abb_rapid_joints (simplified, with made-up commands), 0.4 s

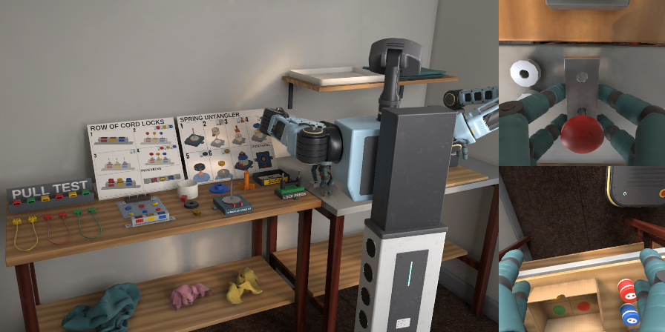R joints 42 136 -40 138 121 -74 -77, 259 -398 968, 0 0 -100, 0 100 0, 112, tips 19 -66 131, 19 66 131, -19 66 131, -19 -66 131. L joints 93 13 -107 83 -85 75 79, 479 8 814, 0 0 -100, 98 18 0, 24, tips 18 20 130, 19 -20 130, -19 -20 130, -19 20 130. Torso joints 619. Base. Camera -1243 782 1540, 91 -24 -33, -25 -97 1
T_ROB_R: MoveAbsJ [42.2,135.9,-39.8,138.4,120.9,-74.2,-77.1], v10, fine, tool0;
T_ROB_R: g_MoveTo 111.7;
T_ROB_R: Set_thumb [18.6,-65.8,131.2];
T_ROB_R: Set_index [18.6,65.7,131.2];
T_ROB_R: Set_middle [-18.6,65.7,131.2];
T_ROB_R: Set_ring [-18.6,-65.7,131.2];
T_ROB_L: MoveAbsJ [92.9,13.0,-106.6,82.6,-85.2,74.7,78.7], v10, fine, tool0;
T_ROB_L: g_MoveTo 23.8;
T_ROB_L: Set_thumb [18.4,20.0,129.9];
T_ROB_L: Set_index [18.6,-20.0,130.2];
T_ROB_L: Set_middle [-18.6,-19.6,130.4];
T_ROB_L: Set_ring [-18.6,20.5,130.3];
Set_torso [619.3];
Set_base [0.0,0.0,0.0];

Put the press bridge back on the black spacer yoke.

T_ROB_R: MoveAbsJ [42.4,136.0,-39.4,138.3,121.3,-74.6,-77.1], v10, fine, tool0;
T_ROB_L: MoveAbsJ [102.7,19.6,-103.1,89.4,-78.0,81.7,77.6], v200, fine, tool0;
T_ROB_L: g_MoveTo 8.9;
T_ROB_L: Set_thumb [18.4,3.0,123.9];
T_ROB_L: Set_index [18.6,6.1,118.8];
T_ROB_L: Set_middle [-18.6,7.6,118.1];
T_ROB_L: Set_ring [-18.6,-5.7,118.7];
Set_torso [617.1];
Set_base [0.0,0.1,0.0];
